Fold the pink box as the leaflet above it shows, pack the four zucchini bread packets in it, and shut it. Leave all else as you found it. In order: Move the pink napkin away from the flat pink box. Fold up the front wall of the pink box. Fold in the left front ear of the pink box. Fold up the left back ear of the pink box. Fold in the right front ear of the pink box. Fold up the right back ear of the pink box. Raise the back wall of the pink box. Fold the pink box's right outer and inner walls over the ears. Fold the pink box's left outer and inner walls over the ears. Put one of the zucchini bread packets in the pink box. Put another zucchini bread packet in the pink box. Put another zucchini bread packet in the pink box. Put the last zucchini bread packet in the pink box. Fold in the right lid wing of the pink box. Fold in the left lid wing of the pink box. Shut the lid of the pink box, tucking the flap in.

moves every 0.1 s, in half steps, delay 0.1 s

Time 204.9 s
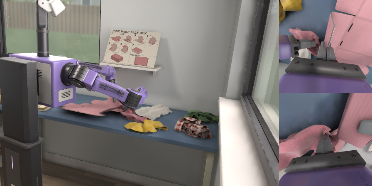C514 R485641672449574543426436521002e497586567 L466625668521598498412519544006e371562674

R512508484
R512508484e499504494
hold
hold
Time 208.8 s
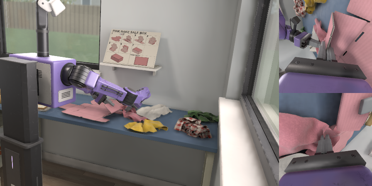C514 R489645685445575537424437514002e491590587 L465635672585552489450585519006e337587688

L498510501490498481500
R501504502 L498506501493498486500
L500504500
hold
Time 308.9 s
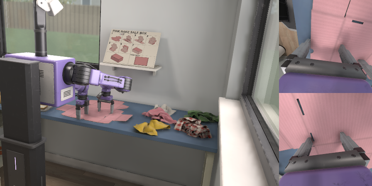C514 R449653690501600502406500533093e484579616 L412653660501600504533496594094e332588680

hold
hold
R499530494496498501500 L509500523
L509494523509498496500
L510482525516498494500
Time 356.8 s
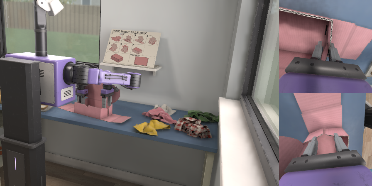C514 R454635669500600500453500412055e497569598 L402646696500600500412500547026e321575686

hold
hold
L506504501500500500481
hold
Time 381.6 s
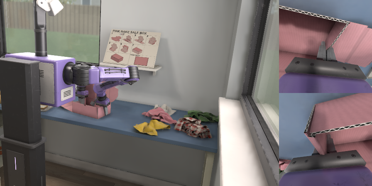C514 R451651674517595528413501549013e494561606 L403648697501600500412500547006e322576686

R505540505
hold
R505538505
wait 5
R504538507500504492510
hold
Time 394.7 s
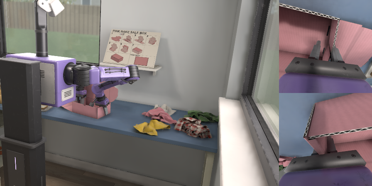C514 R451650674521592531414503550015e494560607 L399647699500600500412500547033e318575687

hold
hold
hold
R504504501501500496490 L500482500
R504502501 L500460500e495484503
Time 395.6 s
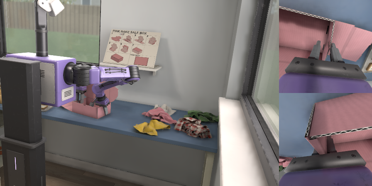C514 R451650674521592532414502550013e494561606 L399635698501600500412501547033e316570688

R502502500 L452438529497506462500
L430462543495510445493e339528469
L412482551492512430500
L402490556492514424493
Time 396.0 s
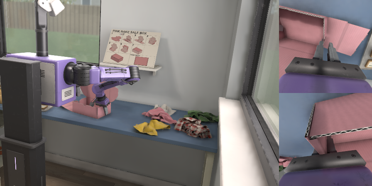C514 R451650674521592532414502550013e494561606 L391627703524597497417522550018e296571685

R502502500501500496500 L396492557490512423500
R502502499502500499500 L393490558485510426496e364526417
R504502499505500505500 L389490557473510432500e400524428
R504502499509500514500 L389490557461510439495
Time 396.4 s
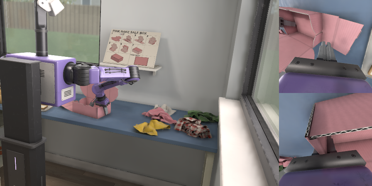C514 R451650674520592533414501550013e495561605 L375626711558580487435556552005e273576673

R504500499513500522500 L395490551452510445500
R504500499518500529500 L409490544448508452500
R505500497519500531500 L438494528451506465500
R505502497521500534500 L465498516456504477500
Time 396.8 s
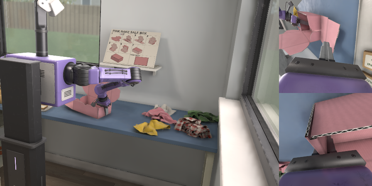C514 R451650674509592539414487550013e498562597 L360625719575557467454581536000e270579670

R505502497521500534500 L488502505466504488500
R504502499521500534500 L502502499477502494500
R504502499519500531500 L524498487486500499500
R504502499520500529500 L545492474e506506501
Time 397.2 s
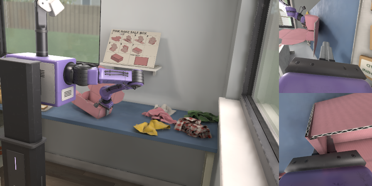C514 R452650674493588548418467548013e501564587 L359625719577547458459588524000e274581672

R504502499517500525500 L570486459e506508501
R504500499514502520500 L586480451e509508504
L595474447e513506507
L595468449
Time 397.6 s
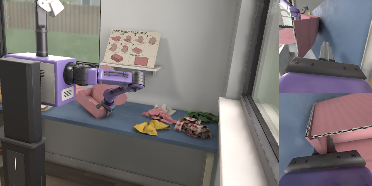C514 R453650673483583554423455546013e502565581 L370623713577547457459588523000e275582673

L581470454
L565474462
L541482475
hold
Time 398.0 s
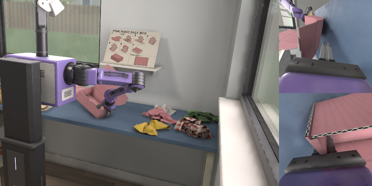C514 R453650673482582554424454545013e502565581 L382618707577547457459588523000e277582674

hold
hold
hold
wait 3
L500498500
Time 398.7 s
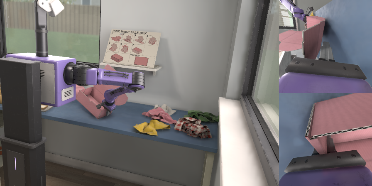C514 R453650673482582554424454546013e502565581 L383618706577547457459588523000e277582674

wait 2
L507490498
R500502500 L514478493
L524464487
L533456481
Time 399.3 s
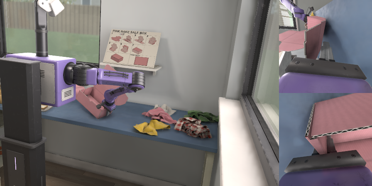C514 R453650674482582554424454546013e502565581 L384616705577547457459588523000e278581675

R500502500500500498500 L541458477e512496509
R500502500499498494500 L545468474
R500502502495500488500 L541492477
R498502501491498479500 L533516481
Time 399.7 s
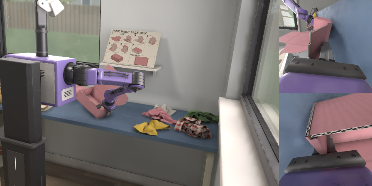C514 R453650673483583554424454546013e502565582 L389610702577547458459588523000e280580676

R497502503486500472500 L524544487
R495502503483500467500 L514562493
R495504505480500462500 L509576496
R495504505481500460500 L507584496e516536494
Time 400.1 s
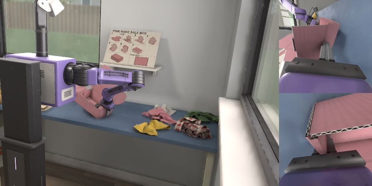C514 R452650674494588547419468548013e501564589 L393616700577547457459588523000e282583676

R495504503479498458500e474492580 L507588496e518538494
R497506503481498460500 L509586496500500500510e518538492
R497506503484498463500 L507576496e516532494
R499506504485498468500 L507558498500500500526e514524495
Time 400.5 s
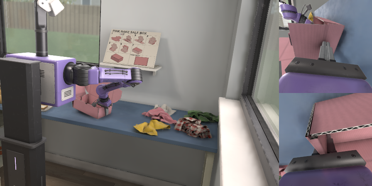C514 R451650674511592537414491551013e497562601 L394629699577546457459589523010e284588675

L504532499501500502500
R500506502496500485500 L504508499503500505514
L512490495504500507500
L521484489507500512507
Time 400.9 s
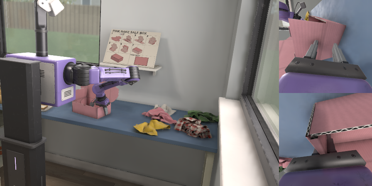C514 R451650674520593532413501550013e495561605 L394634699577548457458588523049e285589675

L530484485512498519500
L536492480516498529500
L533502481520500536500
L529512484521500540500e536462529
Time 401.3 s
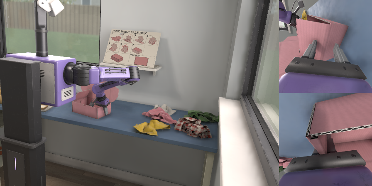C514 R451650674520593532414501550013e495561605 L398632697572557460450582528056e288585678

L519518488524500545500e540464528
L512522495524500545500
L507522496526500547500
L504522499526500547494
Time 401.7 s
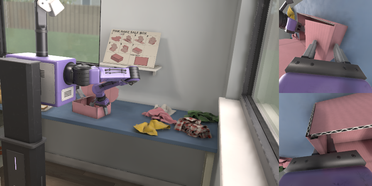C514 R451650674520593532414501550013e495562606 L401634695557576468434565537057e294579682

L502520500527500548500
L500518502527500548493
L499516504527500548500e565456520
L500514502526500547494e568460517
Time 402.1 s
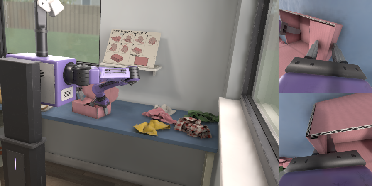C514 R451650674520593532414501550013e494562606 L401637695537591479421542544045e302572686

R503506503 L497516503526500545500e571462513
L497516503526498543496e574464510
L496518507525498541500e573472505
L496522509526498535504
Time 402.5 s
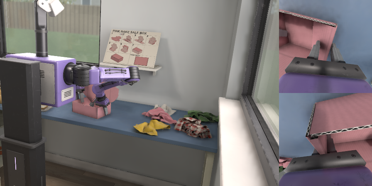C514 R451650674520593531414502550013e494562606 L401639696515599492414517548036e313567688

L501530515532498522500
L503540521539496509506
L506546524546496499500
L508548527549496493500e511512498
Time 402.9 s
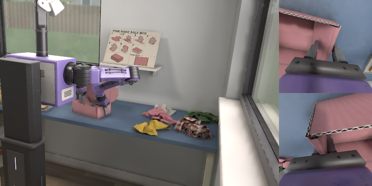C514 R451650674520593532414502550013e494561606 L401643697503600508412498548047e319565688

L508542525546498490500e511514498
L507534520537498491500e509520498
L505522514524500494500
L502514509
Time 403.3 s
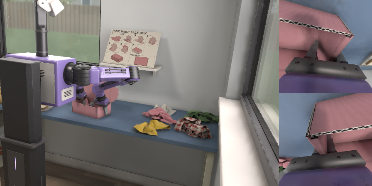C514 R451650674520593531414502551013e494562606 L402649701507595531411491545046e320567688

hold
L499504504502500499500
hold
hold
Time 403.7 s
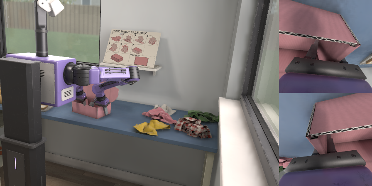C514 R451650674520593531414502551013e494562606 L402650702508594534411491545046e320568688

hold
hold
L497500503499502498480
L492502506497502495462
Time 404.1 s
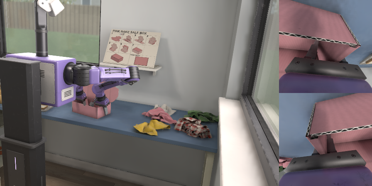C514 R451650674520593531414502551013e495562606 L402650702509593534411492545034e319568688

L493504504497504495500
L496506501497500497500
L497506505
hold
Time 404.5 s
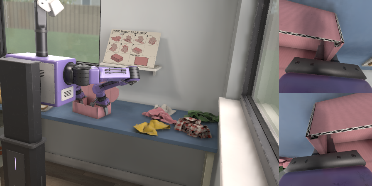C514 R451650674520593532414501550013e495562605 L401650702516594531413498549013e314568688

L497506505501496506495
L497506503
hold
hold
L499506504503494505509
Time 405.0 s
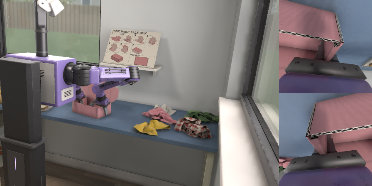C514 R451650675520593532414502551013e494562606 L401650703516594531413499549013e313568688

L499508504505494503500
L501510506
L502514507508498500509
L502520507
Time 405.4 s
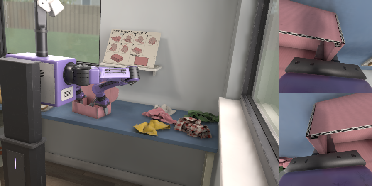C514 R451650674520593531414502551013e494562606 L400650703515593533412497548015e314568688

L502524507
L501528506
L500534508
L500538508
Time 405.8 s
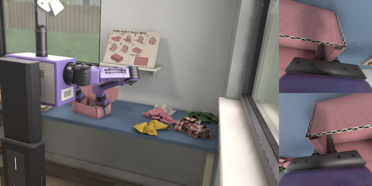C514 R451650674520593531414502551013e494562606 L401650703515593534412497548015e315569688

L500540508
hold
L500540510
hold
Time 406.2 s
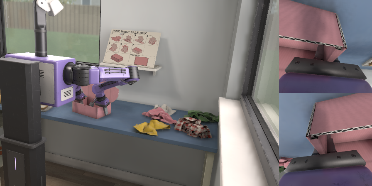C514 R451650674521593531414502551013e494562606 L401651703515593533413497549015e315569688

hold
L500538510504496501500
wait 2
L500534510504496501510
L500528510
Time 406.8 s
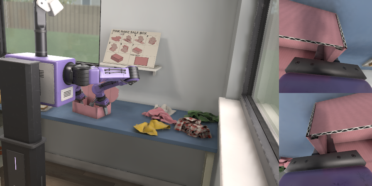C514 R451650674521593531414502552013e494562606 L401651703515593533413497548025e315569688

L502518511e502512499
L502508511
L502502511
L502500509504498499510
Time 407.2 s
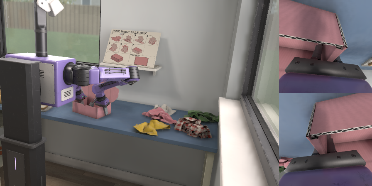C514 R451650674521593531414502552013e494562606 L401651703514593533412496548025e315569688

L501494506
L501486504
L501462504
L500434502e491468502
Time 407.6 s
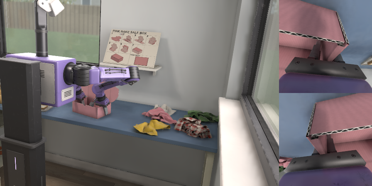C514 R451650675520593532414502551013e494562606 L401649704514593534412496547035e315568688

L500408502e485452503
L492394500498504501510e473450502
L470400503492512506500
L437416505485522513519
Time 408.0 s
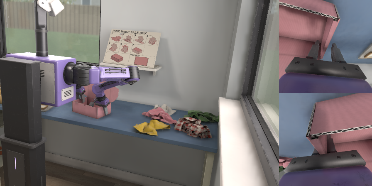C514 R451650675520593532414502551013e494561606 L400634704514593534413496548045e311560688

L395444507472538520500e407474486
L360468509463550526513e386488478
L338486508458560529500e378502468
L326496503460566529503e381504463
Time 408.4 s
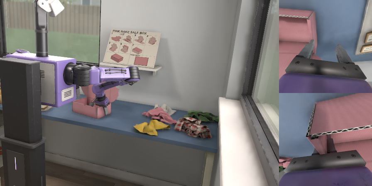C514 R451650674520593532414502551013e494561606 L382627706509598517426495567073e296557686

L324510488469572525500e376512451
L324520472477578519500e369516437
L326530456487584511500e363522421
L328536444492586506500e363522403
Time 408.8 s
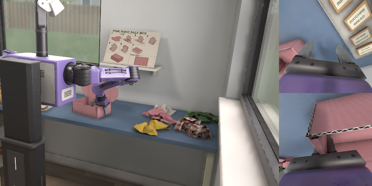C514 R451650675520593532414502550013e494561606 L356629703502600502456499590076e277559677

L336540439497586503500e367524385
L346538440499580504500
L372532450500568502500
L404524462500552502500
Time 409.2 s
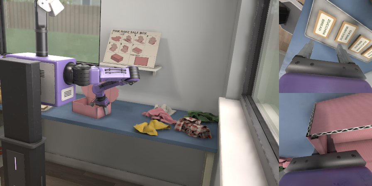C514 R451650675520593532414502550013e494562606 L333634695501600501497500600076e258562660

L442516476
L470510487500516502500
hold
hold
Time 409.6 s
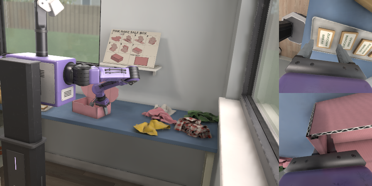C514 R451650674520593532414502551013e494561606 L326636692500600500511500599076e253563653

hold
hold
L502520500
L504538501
L504562499
